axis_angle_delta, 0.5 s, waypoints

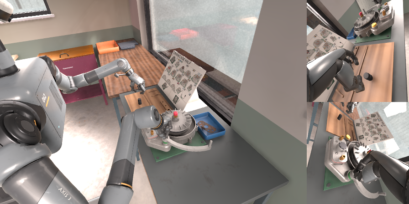R 503 -73 132, 15 -13 -98, 63 78 -1, 0, tips 16 41 123, 24 52 125, 6 51 123, -13 40 61. L 511 384 102, -1 1 -100, -71 70 1, 20, tips 17 -21 107, 26 -71 109, 6 -44 75, -13 -40 67. Base. Camera 312 -575 702, 24 78 -58, 93 -35 -8

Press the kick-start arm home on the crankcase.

right position: 0.3 -0.2 -2.3; gripper: 0.1; thumb: 0.1 0.2 -0.1; index: 0.0 -0.2 -0.1; middle: 0.0 0.0 0.0; ring: 0.0 0.1 0.0
left position: 0.0 0.0 0.0; thumb: 0.0 0.0 0.0; index: 0.0 0.0 0.0; middle: 0.0 0.0 -0.1; ring: 0.0 0.0 0.0
base: 0.0 0.0 0.0
